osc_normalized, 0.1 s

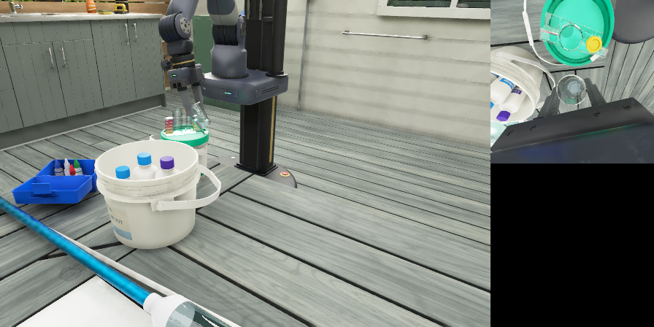R 473 198 243, -4 24 -97, -98 -20 -1, 49. Camera 1178 876 527, -74 -52 -43, -58 81 2

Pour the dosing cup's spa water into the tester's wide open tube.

[-0.007, -0.069, 0.032, 0.057, 0.001, -0.110, 0.18]
